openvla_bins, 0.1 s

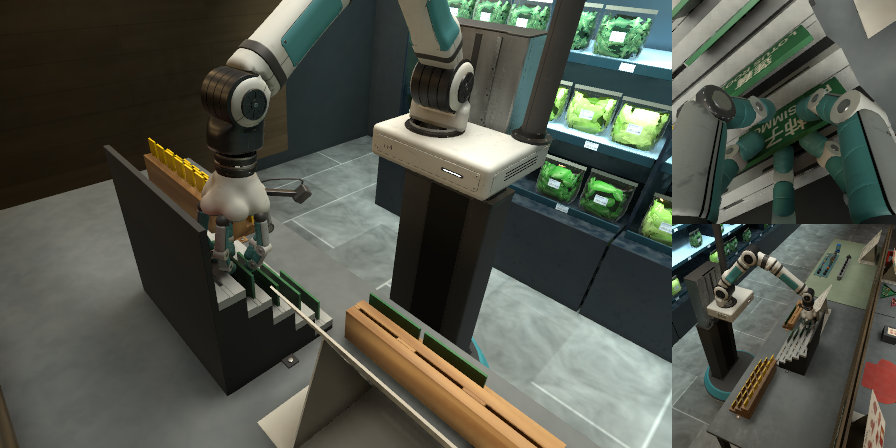R -160 54 689, -11 88 47, -73 25 -64, 28, tips 0 -25 146, 26 -6 147, 13 16 146, -12 16 146, -26 -6 147. Base. Camera 627, 3 -84 -55

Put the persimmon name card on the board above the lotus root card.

128 126 126 128 128 128 59 128 128 128 127 128 128 128 129 128 128 128 128 129 129 128 128 128 128
